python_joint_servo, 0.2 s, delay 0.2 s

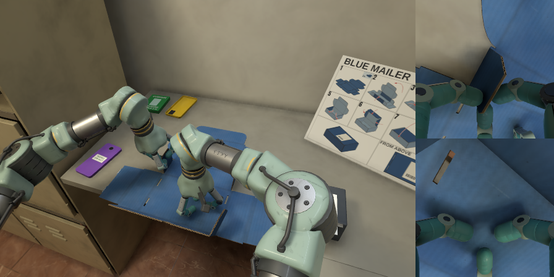R joints 108 12 -109 84 -98 93 121, 528 -23 -3, 1 0 -100, -14 99 0, 26, tips 0 -22 128, 18 10 127, -18 10 128. L joints 92 26 -73 78 -134 114 -16, 619 123 49, 21 -15 -97, 84 -47 25, 10, tips 0 15 130, 10 -6 129, -10 -6 129. Torso joints 133. Base. Camera 136 -226 615, 71 29 -64, 34 -94 -5
right.servo_j([1.892, 0.207, -1.899, 1.461, -1.717, 1.616, 2.118])
right.gripper.move(0.026)
right.move_thumb(0.000, -0.022, 0.128)
right.move_index(0.018, 0.010, 0.127)
right.move_middle(-0.018, 0.010, 0.128)
left.servo_j([1.603, 0.449, -1.279, 1.362, -2.337, 1.989, -0.273])
left.gripper.move(0.010)
left.move_thumb(0.000, 0.015, 0.130)
left.move_index(0.010, -0.006, 0.129)
left.move_middle(-0.010, -0.006, 0.129)
torso.move(0.133)
base.move(0.000, 0.000, 0.000)

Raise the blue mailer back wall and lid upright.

right.servo_j([1.871, 0.206, -1.906, 1.461, -1.722, 1.602, 2.124])
right.gripper.move(0.038)
right.move_thumb(0.000, -0.027, 0.133)
right.move_index(0.023, 0.014, 0.132)
right.move_middle(-0.023, 0.013, 0.132)
left.servo_j([1.608, 0.453, -1.289, 1.367, -2.343, 1.993, -0.274])
left.gripper.move(0.012)
left.move_thumb(0.000, 0.011, 0.133)
left.move_index(0.014, -0.007, 0.132)
left.move_middle(-0.014, -0.008, 0.132)
